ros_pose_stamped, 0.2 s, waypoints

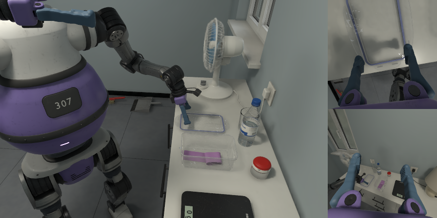R 393 49 1396, 38 92 -7, 87 -38 -31, 100. L 267 482 848, 23 24 -94, 71 -71 0, 100. Camera 855 -135 1483, -63 51 -58, 63 78 0
right_pose: {position: {x: 0.3934, y: 0.0493, z: 1.3964}, orientation: {x: -0.664, y: -0.307, z: -0.499, w: 0.465}}
right_gripper: {position: 0.1000}
left_pose: {position: {x: 0.2667, y: 0.4819, z: 0.8476}, orientation: {x: -0.910, y: -0.378, z: -0.155, w: 0.067}}
left_gripper: {position: 0.1000}

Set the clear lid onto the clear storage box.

right_pose: {position: {x: 0.3933, y: 0.0493, z: 1.3965}, orientation: {x: -0.664, y: -0.307, z: -0.499, w: 0.465}}
left_pose: {position: {x: 0.2684, y: 0.4824, z: 0.8333}, orientation: {x: -0.911, y: -0.377, z: -0.155, w: 0.066}}
